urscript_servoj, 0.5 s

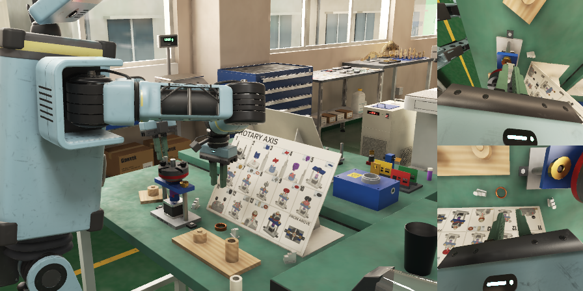R joints 96 30 -105 97 84 -73 56, 452 -133 141, 0 1 -100, -20 98 1, 25. L joints 79 33 -78 112 78 -85 -21, 386 72 193, -2 -21 -98, 99 -13 0, 10. Torso joints 508. Base. Camera -389 -1135 643, 62 73 -28, 76 -65 -2
servoj([1.6704, 0.5262, -1.8387, 1.6867, 1.4707, -1.2712, 0.9838]) # right
rq_move(197) # right
servoj([1.3755, 0.5718, -1.3648, 1.9537, 1.3588, -1.4824, -0.3665]) # left
rq_move(231) # left
set_torso([0.508])
set_base([0.000, 0.000, 0.0000])

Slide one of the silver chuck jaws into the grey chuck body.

servoj([1.3774, 0.5378, -1.3682, 1.9455, 1.3510, -1.4868, -0.3415]) # left
rq_move(255) # left
set_base([0.000, 0.000, 0.0001])
